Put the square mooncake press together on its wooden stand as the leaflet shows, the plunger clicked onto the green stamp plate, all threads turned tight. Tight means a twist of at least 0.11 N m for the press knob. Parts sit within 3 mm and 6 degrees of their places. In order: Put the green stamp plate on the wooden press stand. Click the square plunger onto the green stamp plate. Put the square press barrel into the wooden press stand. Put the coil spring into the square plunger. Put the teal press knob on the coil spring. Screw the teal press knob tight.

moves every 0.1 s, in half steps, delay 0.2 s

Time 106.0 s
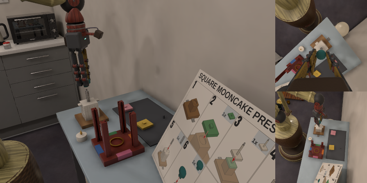C525 R444578461499600499519501598036e351485423

R498514497502500499500
R498512497
R498510497
R499506498
R499504498500504500500
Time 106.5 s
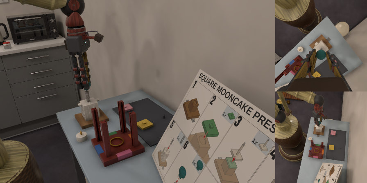C525 R444582461500600500519500598036e351485423

R499500498500526500500
R498500497500552500500
R498500497500580500500
R498500497500600500500
R498500497501610502500
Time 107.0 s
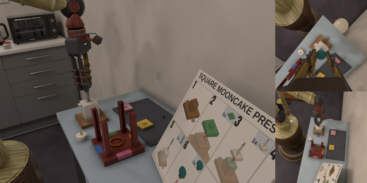C525 R444583461500600500538500593036e351485423

R498500497501612502500
R498500497500612500500
R498500497500612500500
R498500497500612500500
R498500497501612502500
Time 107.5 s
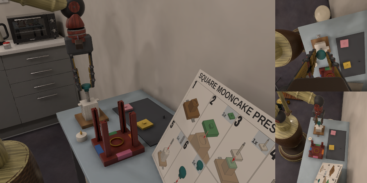C525 R444583461500600499598500519036e351485423

R499500498501612502500
R499500498500612500500
R497500500500612500500
R496500498502612499500
R498500497502612499500
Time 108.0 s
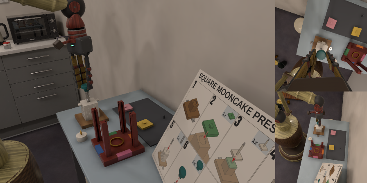C525 R444583461500600499558500419036e352485423

R499500498503612500500
R499500498501612502500
R499500498500612500500
R496500498500612500500
R496500498502612499500
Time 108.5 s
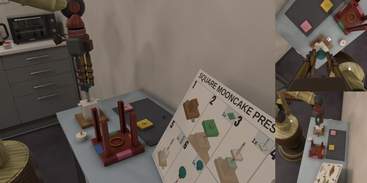C525 R444583461499600500469499405036e352485423

R498500497502612499500
R499500498500612500500
R499500498501612502500
R499500498500612500500
R499500498500612500500
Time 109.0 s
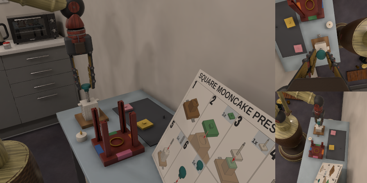C525 R444583461500600499401500489036e352485423

R499500498500608500500
R498500497502590499500
R498500497502568499500
R499500498500538500500
R499500498500514500500
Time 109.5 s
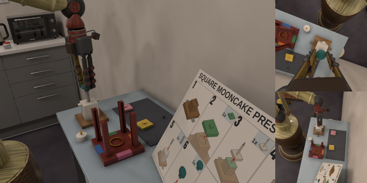C525 R444583461500600500431500573036e351485423

hold
hold
R499500498500500500512
hold
hold
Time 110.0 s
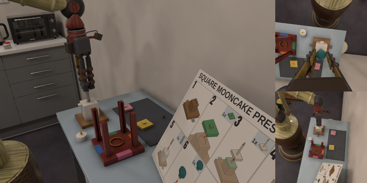C525 R444583461500600500440500580036e351485423

hold
hold
hold
R498496497500486500500
R498496497500462500500
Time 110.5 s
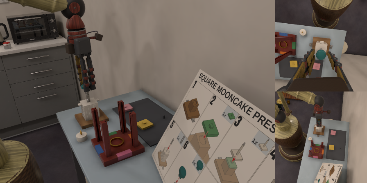C525 R444583461500600499440500580048e351485423

R499498498500434500500
R499498498500410500500
R498498497500396500500
R498496497500390500500
R498496497501390502500
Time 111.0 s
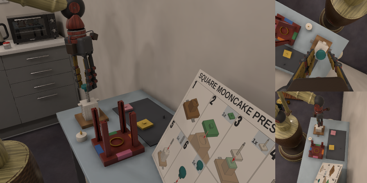C525 R444583461500600499411500546048e352485423

R500496497501390502500
R500498497500390500500
R498498497502390499500
R498496497500390500500
R498496497500390500500
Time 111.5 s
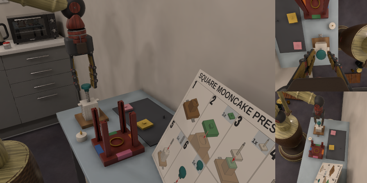C525 R444583461500600499421499439048e351485423

R499498498500390500500
R500498497500390500500
R499496496500390500500
R498496497500392500500
R499498498500392500500
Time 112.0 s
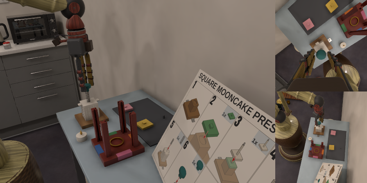C525 R444583461500600500501500400048e352485423

R499498498500390500500
R499498498500390500500
R498496497502390499500
R498496497502390499500
R498496497500390500500
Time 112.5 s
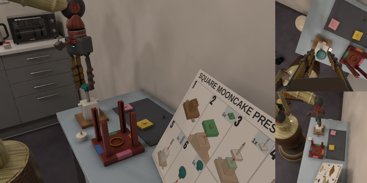C525 R444583461499600499586500449048e352485423

R499498498500402500500
R500498497500422500500
R499498496500448500500
R498496497500476500500
hold
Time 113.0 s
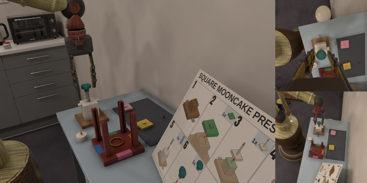C525 R444583461499600500593501537048e351485423

hold
hold
R499498498500500500482
hold
hold
hold
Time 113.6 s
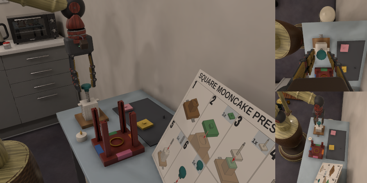C525 R444583461499600499588501547048e352485423

hold
hold
hold
hold
R499496496502514499500
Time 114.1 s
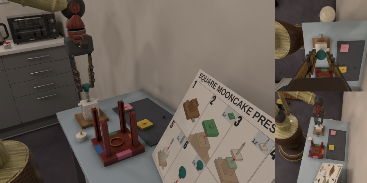C525 R444583461499600499588501547036e352485423

R499496496502538499500
R499498498500566500500
R499498498500590500500
R499498498500604500500
R498498497500610500500
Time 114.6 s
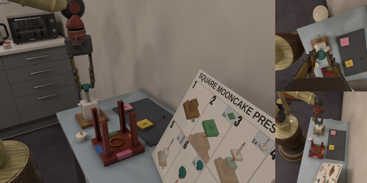C525 R444583461500600500599500513036e351485423

R498498497500610500500
R498498497500610500500
R498498497500610500500
R498498497500610500500
R498498497500610500500
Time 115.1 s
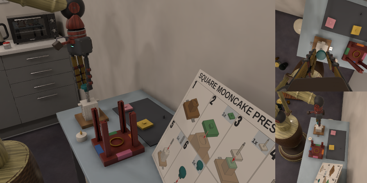C525 R444583461500600500563500422036e351485423

R498498497501610502500
R498498497501610502500
R497498500500610500500
R497498500500610500500
R498498497500610500500
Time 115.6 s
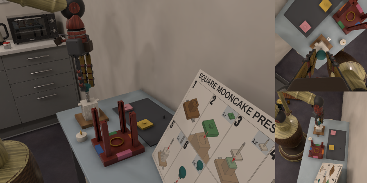C525 R444583461500600500466500406036e351485423

R498498497501610502500
R498498497501610502500
R499498498500610500500
R499498498500610500500
R498498497500610500500
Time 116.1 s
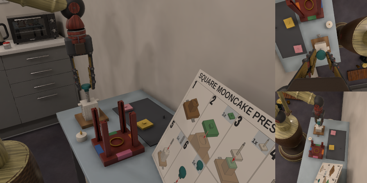C525 R444583461500600500402500480036e351485423

R498498497501610502500
R498498497501600502500
R499498498500580500500
R497498500500552500500
R499498498500522500500
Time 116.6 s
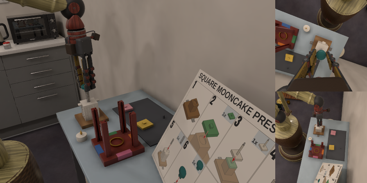C525 R444583461500600500432500574036e351485423

R499498498501506502500
hold
hold
R498498497500500500512
hold
hold
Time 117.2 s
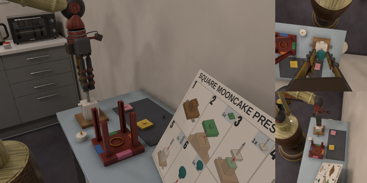C525 R444583461500600499441500580036e351485423

hold
hold
R499496498
R499496498500486500500
R499498498502462499500
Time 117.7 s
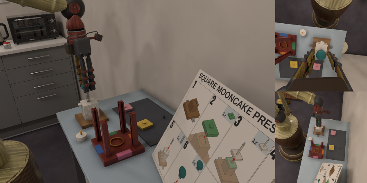C525 R444583461500600499441500581048e351485423

R499498498502434499500
R498496497500410500500
R498496497500394500500
R498498497500390500500
R498498497500390500500
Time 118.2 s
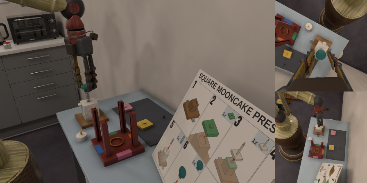C525 R444583461500600500411500546048e351485423

R499496498500390500500
R499496498500390500500
R498498497500390500500
R499498496500390500500
R500496497500390500500
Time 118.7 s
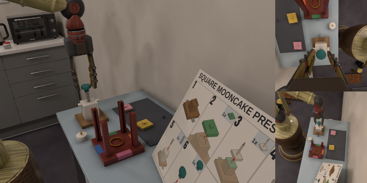C525 R444583461500600500415500448048e351485423

R499496498500390500500
R499498498500390500500
R498498497500390500500
R498498497500390500500
R498496497500390500500
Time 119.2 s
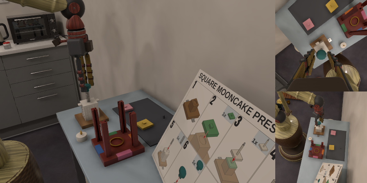C525 R444583461500600500501500400048e351485423

R500496497500390500500
R500496497500390500500
R499498498500390500500
R499498498502390499500
R498498497502392499500
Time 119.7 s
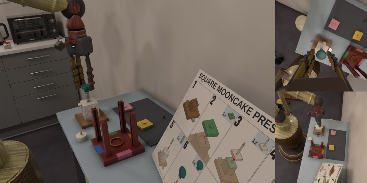C525 R444583461499600500586500449048e352485423

R498496497500402500500
R498496497500420500500
R499498498500448500500
R499498498502478499500
hold
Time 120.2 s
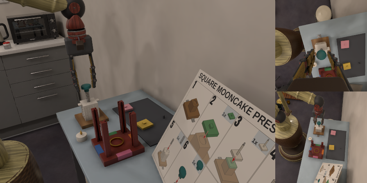C525 R444583461499600500592501538048e352486423

R498496497500500500500
hold
hold
R500498497500500500482
hold
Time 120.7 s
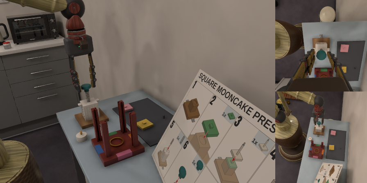C525 R444583461499600500588501548048e351486423

hold
R498496497
hold
hold
hold
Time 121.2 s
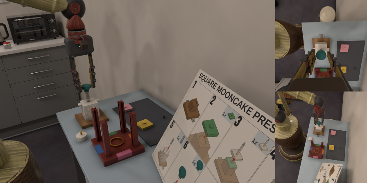C525 R444583461499600500588501548040e352486423

hold
R499496498500514500500
R499498498500538500500
R499498498502566499500
R498498497502590499500
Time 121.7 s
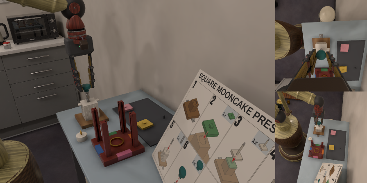C525 R444583461499600499590501544036e352486423

R498498497500604500500
R499498498500610500500
R499498498500610500500
R498498497500610500500
R498498497500610500500
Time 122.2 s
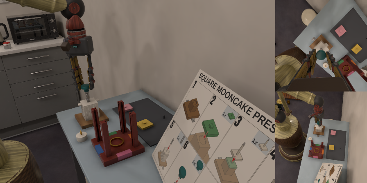C525 R444583461500600499589500454036e351486423

R498498497500610500500
R498498497501610502500
R498498497501610502500
R498498497500610500500
R497498500500610500500
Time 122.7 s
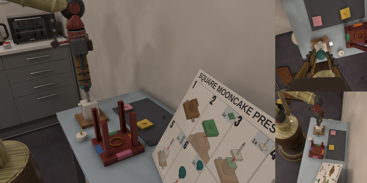C525 R444583461500600500517500402036e351486423

R499498498500610500500
R498498497501610502500
R498498497501610502500
R498498497500610500500
R497498500500610500500
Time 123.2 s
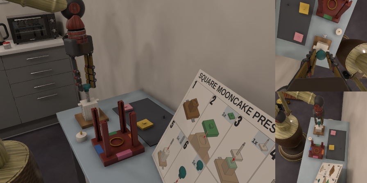C525 R444584461500600500418500442036e351486423

R497498500500610500500
R498498497501610502500
R498498497501610502500
R499498498501600502500
R497498500500580500500
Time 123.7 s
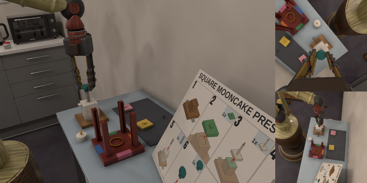C525 R444584461500600500405500530036e351486423

R497498500500552500500
R499498498501522502500
R499498498501506502500
hold
hold
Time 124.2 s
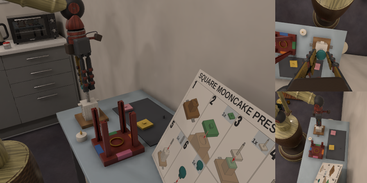C525 R444584461500600499440501580036e351486423

R498498497501500502512
hold
hold
hold
hold
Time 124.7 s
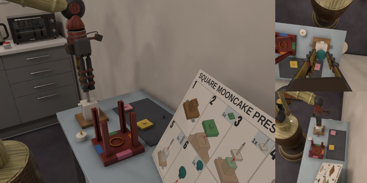C525 R444584461500600499440500580036e351486423

hold
hold
hold
R499496498502486499500
R499496498502462499500
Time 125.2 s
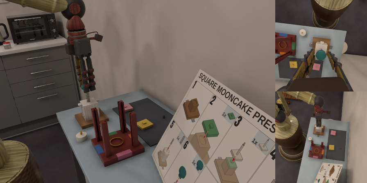C525 R444584461499600500440500580048e352486423

R498498497500434500500
R498498497500410500500
R499498498500394500500
R499496498500390500500
R498496497500390500500
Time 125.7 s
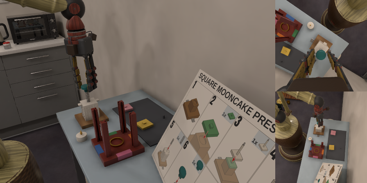C525 R444584461499600500407500537048e351486423

R499496496502390499500
R499498496502390499500
R499498498500390500500
R499498498500390500500
R499496498500390500500
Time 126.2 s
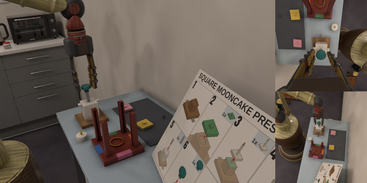C525 R444584461500600500421500439048e351486423

R498496497500390500500
R498496497500390500500
R499498498500390500500
R500498497500390500500
R500498497500392500500
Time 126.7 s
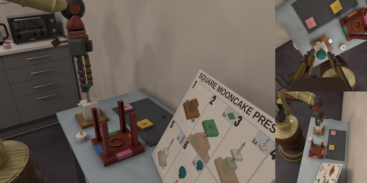C525 R444584461499600500512500401048e351486423

R498496497502392499500
R498496497502390499500
R498496497500390500500
R499498498499390498500
R499498498500390500500
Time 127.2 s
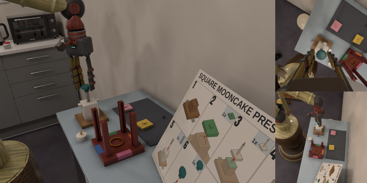C525 R444584461499600500591500458048e351486423

R498498497500400500500
R500496497500420500500
R499496498502448499500
R499496498502478499500
R498498497
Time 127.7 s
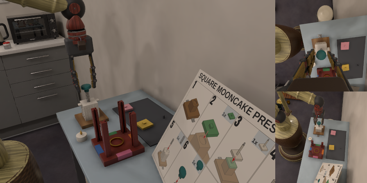C525 R444584461499600499590501543048e352486423

hold
hold
R499496498500500500481
hold
hold
R498498497
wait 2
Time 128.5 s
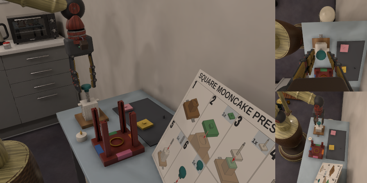C525 R444584461500600500588500548048e351486423

hold
hold
hold
R500496497500500500492
R500496497500514500500
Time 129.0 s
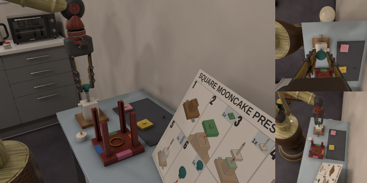C525 R444584461500600500588500547036e351486423

R498498497500538500500
R498498497500566500500
R498498497500590500500
R498498497500606500500
R498498497500610500500
